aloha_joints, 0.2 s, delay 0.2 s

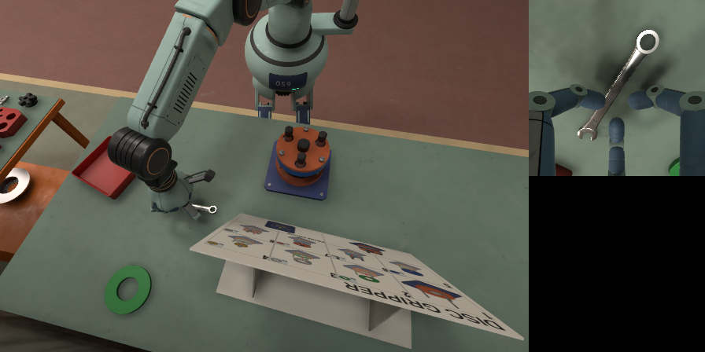R joints 26 55 50 4 66 -16, 580 -298 18, -1 -1 -100, 98 -20 -1, 29, tips 0 -23 132, 20 11 133, -19 11 133. Torso joints 224. Base. Camera 817 -82 614, -48 -1 -88, 1 100 -2
[0.456, 0.967, 0.868, 0.071, 1.155, -0.272, 0.20, 0.000, -0.023, 0.132, 0.020, 0.011, 0.133, -0.019, 0.011, 0.133, 0.224, 0.000, 0.000, 0.000]

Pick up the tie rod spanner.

[0.452, 0.994, 0.880, 0.071, 1.116, -0.271, 0.21, 0.000, -0.022, 0.132, 0.020, 0.011, 0.133, -0.019, 0.011, 0.133, 0.224, 0.000, 0.000, 0.000]
